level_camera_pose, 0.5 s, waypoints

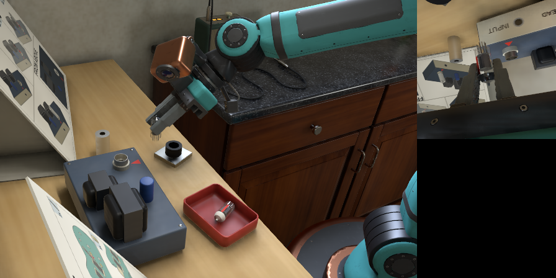R -56 483 738, -68 68 -29, 39 -1 -92, 20. Camera 1396, 6 57 82, 100 -10 0
R486621435432568471539499408020

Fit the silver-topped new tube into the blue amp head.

R479617425426567499501500400012
